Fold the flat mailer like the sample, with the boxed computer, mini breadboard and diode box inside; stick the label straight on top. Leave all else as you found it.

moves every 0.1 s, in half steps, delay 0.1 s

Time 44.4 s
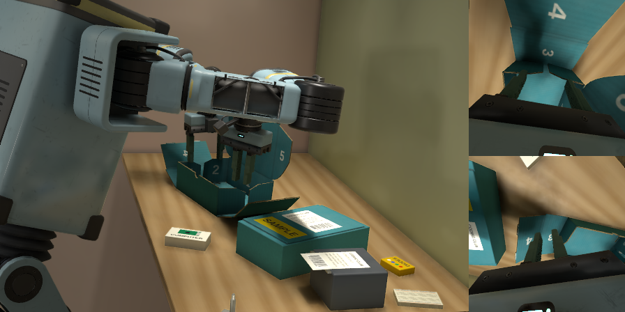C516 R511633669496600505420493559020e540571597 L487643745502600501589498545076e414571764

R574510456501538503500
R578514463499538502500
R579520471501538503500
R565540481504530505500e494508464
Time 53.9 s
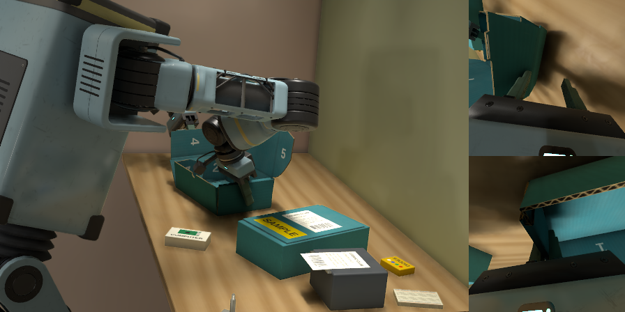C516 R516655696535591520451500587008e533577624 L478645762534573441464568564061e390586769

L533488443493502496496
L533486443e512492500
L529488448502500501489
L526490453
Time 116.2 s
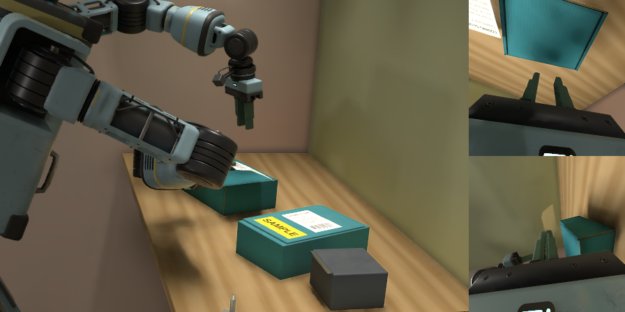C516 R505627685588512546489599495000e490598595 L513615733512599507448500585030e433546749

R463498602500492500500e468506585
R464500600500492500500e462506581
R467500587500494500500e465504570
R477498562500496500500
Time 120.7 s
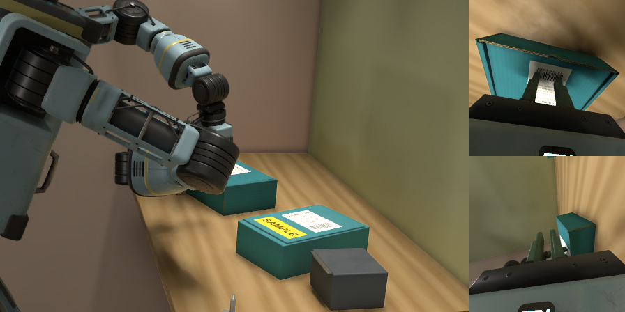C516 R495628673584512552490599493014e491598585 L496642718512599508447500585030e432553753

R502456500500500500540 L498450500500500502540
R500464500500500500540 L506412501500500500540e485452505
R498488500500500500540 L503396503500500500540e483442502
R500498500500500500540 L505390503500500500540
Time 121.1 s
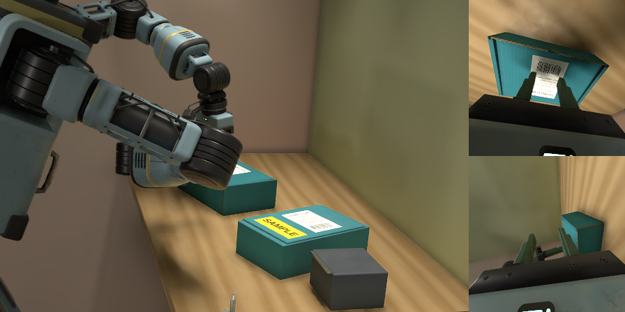C516 R495622673584512552490599493053e493595584 L496632718512599507447500585050e430548753

R500502500500500500540 L505400503500500502540
R500500500500500500529 L507418504500500500531
L503446503
L502474500
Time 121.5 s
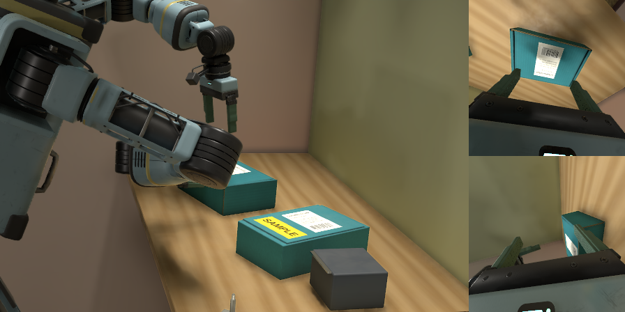C516 R495621673584512552490599493110e493595584 L497611719512599507447500585107e427538754

L502492500
hold
hold
hold
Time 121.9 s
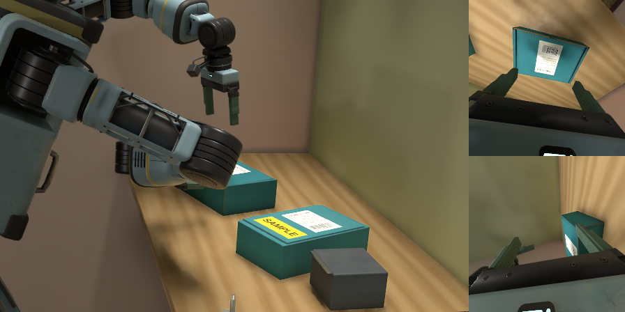C516 R495622673584512552490599493110e493595584 L497607719512599507447500585110e426537754

hold
hold
hold
hold
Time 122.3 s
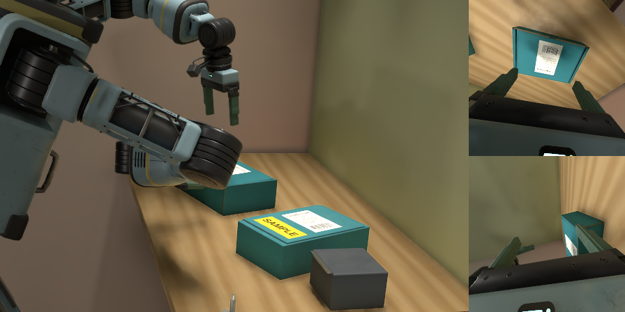C516 R495622673584512552490599493110e493595584 L497608719512599508447500585110e426537754

hold
hold
hold
hold
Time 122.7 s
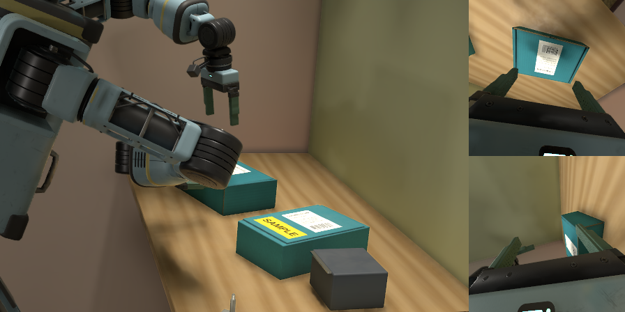C516 R495622673584512552490599493110e493595584 L497608719512599508447500585110e426537754

done
